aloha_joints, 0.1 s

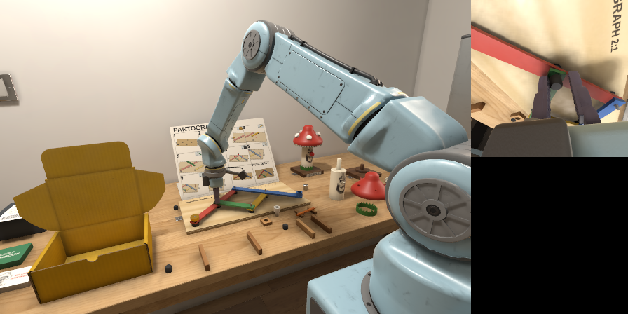R joints 81 54 10 91 -25 42 -66, 219 -548 46, 0 0 -100, -14 -99 0, 24. Torso joints 510. Base. Camera 377 144 403, -30 -91 -29, -94 33 -5
[1.406, 0.949, 0.183, 1.582, -0.437, 0.731, -1.148, 0.33, 0.510, 0.000, 0.000, 0.000]

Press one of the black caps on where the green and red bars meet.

[1.406, 0.932, 0.185, 1.585, -0.438, 0.747, -1.153, 0.41, 0.510, 0.000, 0.000, 0.000]
